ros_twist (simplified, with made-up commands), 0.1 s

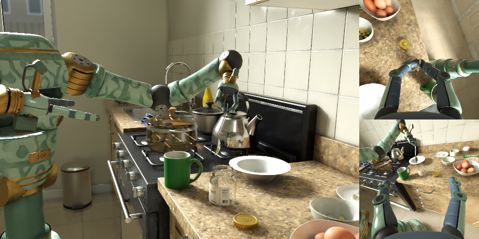R 312 -96 288, 35 91 -22, 91 -38 -13, 83, tips 0 -50 96, 0 49 97. L 438 287 244, 18 -68 -71, -87 -44 20, 0, tips 0 3 95, 0 -4 96. Camera 707 -498 373, -45 87 -18, 89 46 0

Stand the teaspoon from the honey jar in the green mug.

right_twist: {linear: {x: -0.003, y: 0.002, z: 0.001}, angular: {x: 0.00, y: 0.00, z: 0.00}}
right_gripper: {position: 0.083}
right_thumb: {thumb_x: 0.000, thumb_y: 0.000, thumb_z: 0.000}
right_index: {index_x: 0.000, index_y: 0.000, index_z: 0.000}
left_twist: {linear: {x: -0.100, y: 0.011, z: 0.002}, angular: {x: 0.09, y: 0.00, z: -0.72}}
left_gripper: {position: 0.000}
left_thumb: {thumb_x: 0.000, thumb_y: 0.000, thumb_z: 0.000}
left_index: {index_x: 0.000, index_y: 0.000, index_z: 0.000}
